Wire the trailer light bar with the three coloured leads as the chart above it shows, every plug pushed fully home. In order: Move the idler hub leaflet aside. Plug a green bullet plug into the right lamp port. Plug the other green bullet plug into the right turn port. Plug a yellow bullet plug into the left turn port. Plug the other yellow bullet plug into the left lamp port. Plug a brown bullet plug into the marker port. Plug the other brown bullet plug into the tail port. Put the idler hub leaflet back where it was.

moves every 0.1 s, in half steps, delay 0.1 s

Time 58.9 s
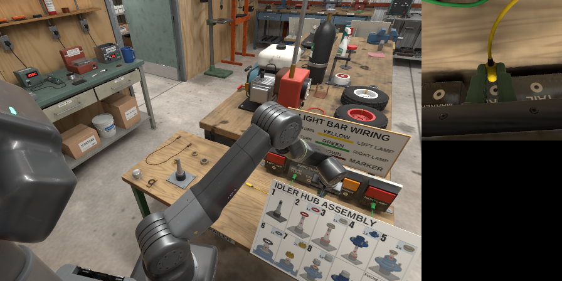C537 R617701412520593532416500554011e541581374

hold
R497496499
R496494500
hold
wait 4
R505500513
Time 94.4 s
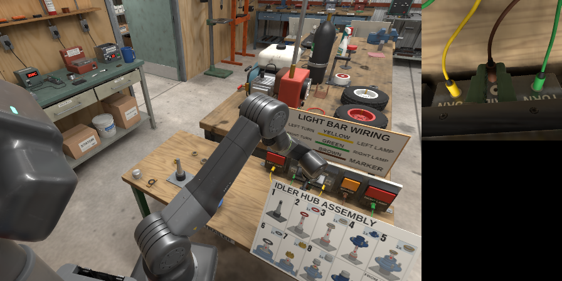C537 R603700421520593531416500554011e533577380

hold
hold
R506498515
R513498530
R513500530
R510498520
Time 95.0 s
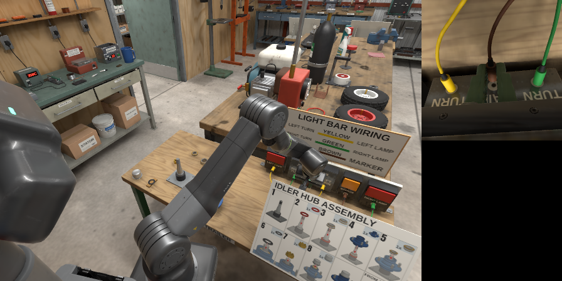C537 R605701425520593531416500554011e534579381

R508498514
R509498515
R509500515503500498500
R510500517
R509500515
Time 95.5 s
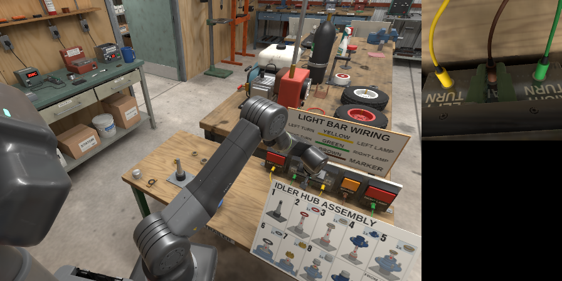C537 R607701428519593531416499554011e535582383

R506500510502500496500
hold
hold
R501498506502500499500
R498498501
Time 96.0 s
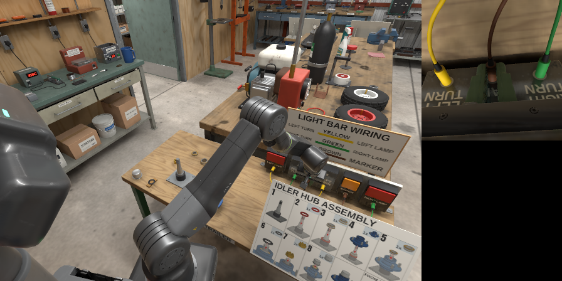C537 R607701428519593531416500554011e535582383

R497498499
R496496498
hold
hold
R496496498500500500519
hold
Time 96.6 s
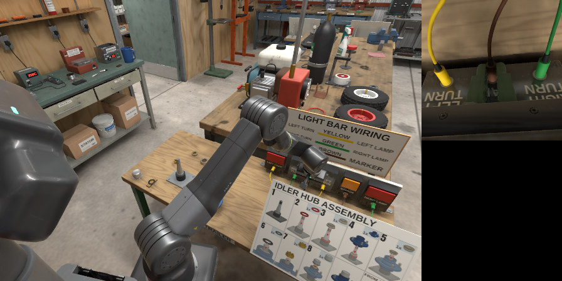C537 R607701428520593531416500554011e534581383

hold
hold
hold
hold
hold
hold
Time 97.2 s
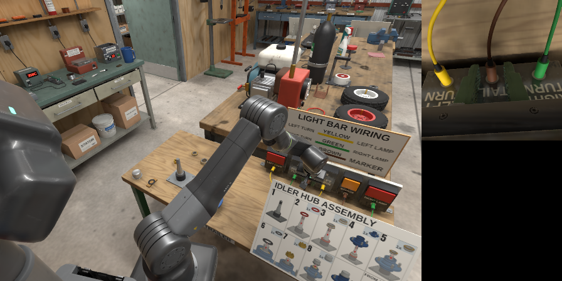C537 R607701428520593531416500554030e534581383

R491476485499504498516
R483452471500510496500
R477428453499522491500
R477418442496534489500
R477416434494544485500
R481422432491550482500
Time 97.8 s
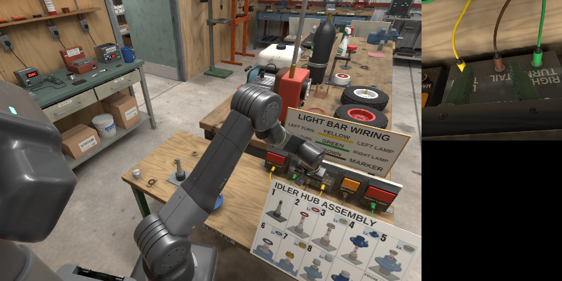C537 R603685417532592524428506569046e522564375

R481424432490552483500
R480426431488554484500
R477426426485556483500
R476424424484556484500
R473420420483556487500
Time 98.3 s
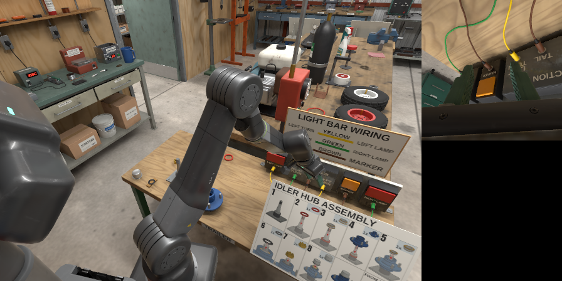C537 R598665398550586494472523593046e509552368

R472420419482556490500
R470422418479556492500
R468424419478558494500
R465426421477558497500
R464432424478556499500
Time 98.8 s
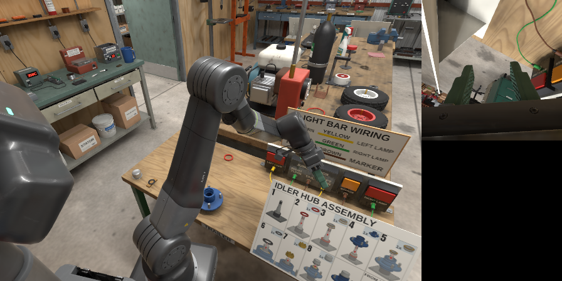C537 R590644377544577454522540589046e502546363

R472462445482544501500
R483496468488530503500
R492510486492516502500
hold
hold
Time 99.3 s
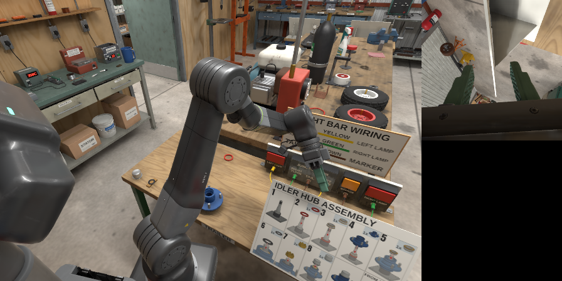C537 R586639366528571435546550574046e504548364

hold
R489518490
R484536481500502500500
R481544476
R482544478
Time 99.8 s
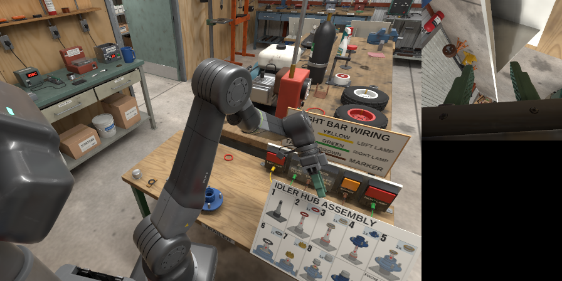C537 R584645363526571434547550573046e506549364

R483540480
R485534483
R489520490
R495506496
hold
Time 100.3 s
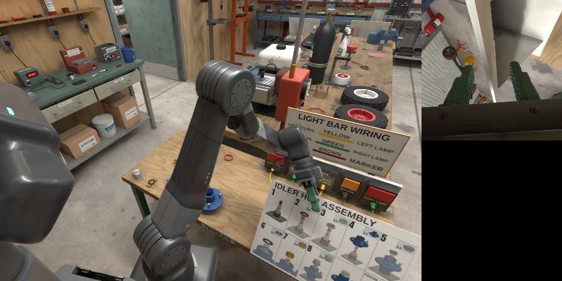C537 R581653360527571434547550573046e507550365

R496498498500500500460
R497498499500500500460
R497498499500500500460
R497498499500500500469
hold
hold
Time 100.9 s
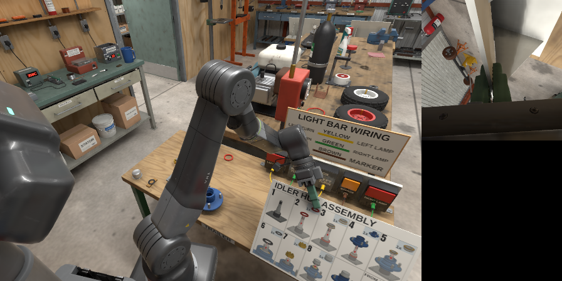C537 R581653360527571435547550573003e507550365

hold
hold
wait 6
R496472498
R497444502
R494422517
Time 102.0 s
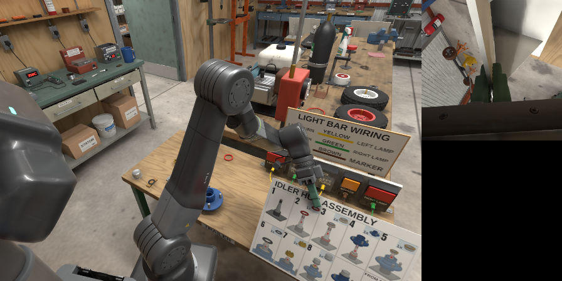C537 R581647360526571435546550573003e505548363

R493418539
R489440567
R488470589
R485490600
R483498601499500498500
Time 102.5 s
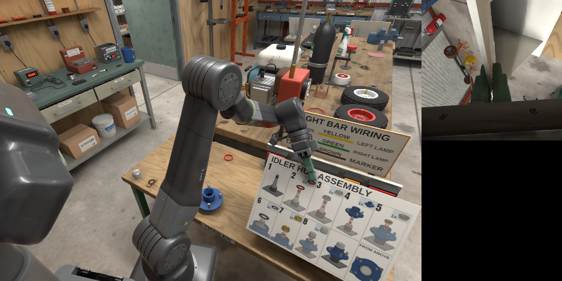C537 R579635376526571435547550573003e500547366

R483498601
R483498601
R482506599
R484518591499500498500
R490542562
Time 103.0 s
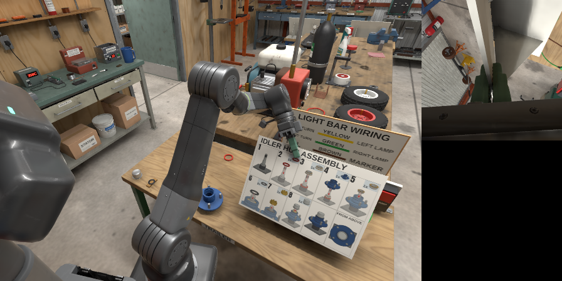C537 R574637406525571435547550573003e502557384

R494558529
R497550507
R497532499
R496520498
R496516498
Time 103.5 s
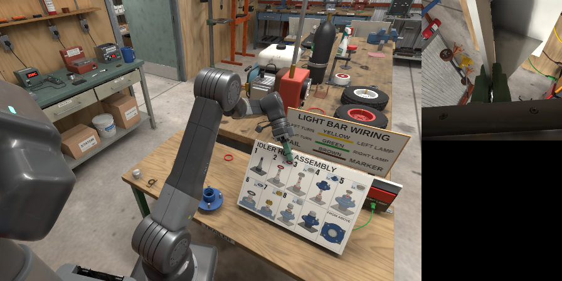C537 R573649410526571435547549573003e504562390

R496510498
hold
R499498498498500501500
R499498498
R498498497498500501540
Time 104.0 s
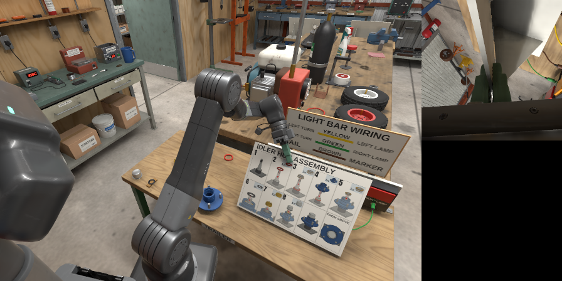C537 R573650410526571435547550573003e504563390

R496498498500500500540
R496496498500500500540
R497496499498500501539
hold
hold
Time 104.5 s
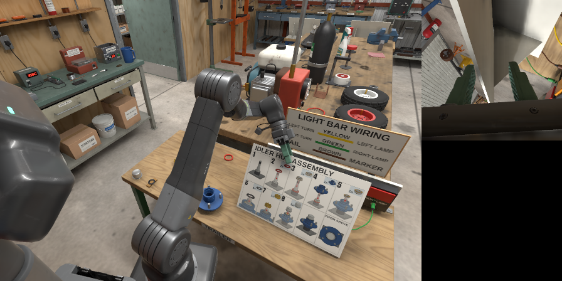C537 R573650410526571434547550572046e504563391

hold
hold
R504478507
R510454517502500499500
R513430522503500498500
R509416515505500497500
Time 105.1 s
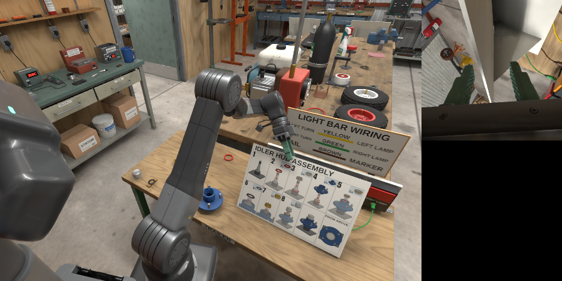C537 R575645412526571434547550573046e504563390

R493416488511500491500
R474424460518500487500
R462432444521500485500
R461440442520500486500
R467454452516500488500
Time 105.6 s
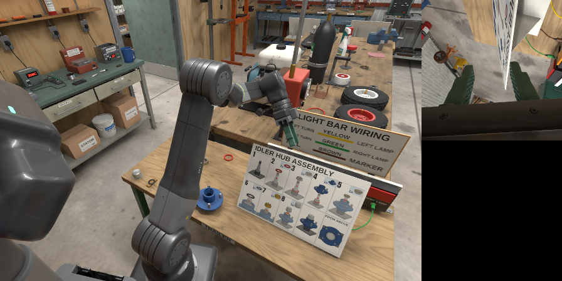C537 R571624406533577445551534579046e492547372

R475466466512500493500
R487482482
R496494493502502499500
hold
R497498499500500500500
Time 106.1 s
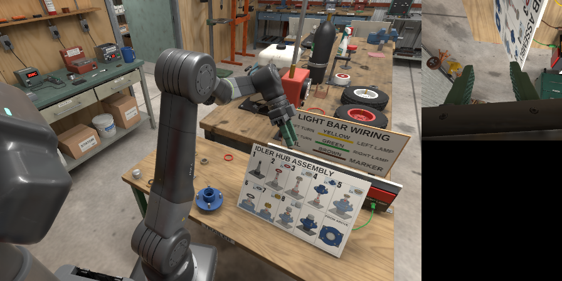C537 R567618400537579451553526581046e487542365

hold
hold
hold
hold
hold
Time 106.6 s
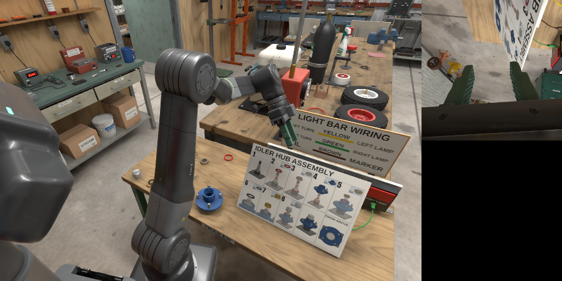C537 R567618400537579451553526581046e487542364

hold
hold
hold
hold
hold
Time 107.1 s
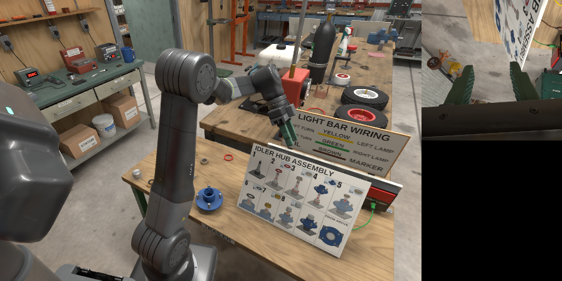C537 R567618400537579451553526581046e487542365

done
